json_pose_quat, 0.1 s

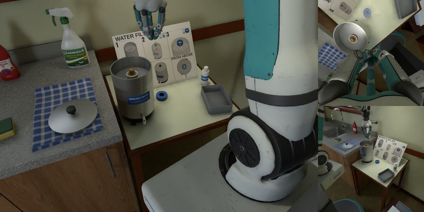R 580 -80 406, 1 -2 -100, -94 33 -2, 6, tips 0 -11 148, 11 -3 149, 5 8 149, -8 10 149, -10 -3 148. Base. Camera -35 282 741, 62 -38 -69, -55 -84 -4
{"arm": {"position": [0.580, -0.080, 0.406], "rotation": [0.002, 0.577, -0.817, 0.012], "gripper": 0.006, "thumb": [0.000, -0.011, 0.148], "index": [0.011, -0.003, 0.149], "middle": [0.005, 0.008, 0.149], "ring": [-0.008, 0.010, 0.149], "little": [-0.010, -0.003, 0.148]}, "base": [0.000, 0.000, 0.000]}

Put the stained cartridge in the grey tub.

{"arm": {"position": [0.584, -0.076, 0.402], "rotation": [0.001, 0.569, -0.822, 0.008], "gripper": 0.009, "thumb": [0.000, -0.015, 0.146], "index": [0.014, -0.004, 0.147], "middle": [0.008, 0.012, 0.146], "ring": [-0.009, 0.012, 0.147], "little": [-0.014, -0.005, 0.146]}}
